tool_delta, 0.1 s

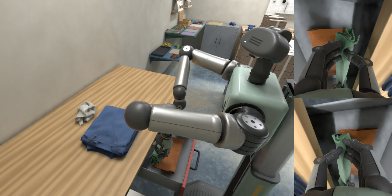R 179 804 827, -14 99 8, 91 16 -39, 4, tips 0 -8 143, 23 7 145, 0 13 147, -23 8 145. L 102 805 643, -14 99 6, -90 -16 40, 6, tips 0 10 143, 23 -9 145, 0 -13 147, -23 -8 145. Base. Camera 1635, 2 55 83, 100 -3 0

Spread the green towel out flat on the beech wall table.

R500517512491500500496t500507497i500499500m500492497r500498499 L500483511509500500494t500492496i500503499m500507498r500503499 B500500500
